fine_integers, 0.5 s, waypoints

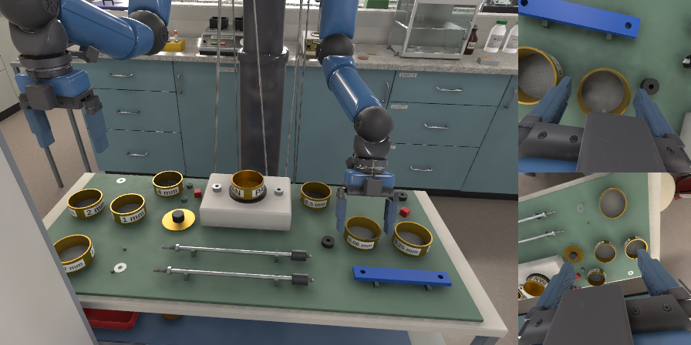R 582 -261 260, 0 0 -100, 0 -100 0, 94. L 494 299 50, 42 3 -91, 6 -100 0, 94. Base. Camera 1058 124 547, -83 -9 -56, -12 99 2
58219,-26066,25980,31415,-5,-1,9400,49380,29851,4980,-30480,-967,-6788,9400,0,0,0

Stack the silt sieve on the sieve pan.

58247,-26051,25964,31414,-4,-2,9400,49411,29843,3294,-30491,-975,-6761,5400,6,-3,0
